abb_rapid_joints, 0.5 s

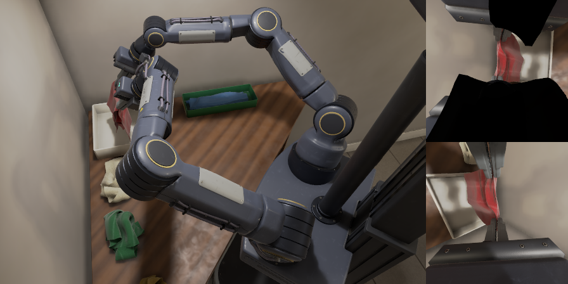R joints 2 60 47 55 -57 53 -95, 709 9 229, 47 37 -80, 57 56 60, 3. L joints 9 51 55 86 -97 70 14, 637 82 230, 65 13 -75, -57 -56 -60, 2. Torso joints 460. Base. Camera 91 522 889, 28 -55 -78, -86 -50 4
T_ROB_R: MoveAbsJ [1.7,60.4,47.4,55.2,-56.7,53.3,-95.5], vmax, fine, tool0;
T_ROB_R: g_MoveTo 2.7;
T_ROB_L: MoveAbsJ [9.2,51.0,55.0,86.1,-97.0,70.0,14.4], vmax, fine, tool0;
T_ROB_L: g_MoveTo 2.0;
Set_torso [460.1];
Set_base [0.0,0.0,0.0];

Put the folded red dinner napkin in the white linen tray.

T_ROB_R: MoveAbsJ [2.2,68.7,47.9,48.3,-59.0,39.2,-99.4], vmax, fine, tool0;
T_ROB_R: g_MoveTo 3.8;
T_ROB_L: MoveAbsJ [6.8,56.8,46.6,81.5,-112.9,64.6,17.9], vmax, fine, tool0;
T_ROB_L: g_MoveTo 3.6;
Set_base [-0.4,0.0,0.0];
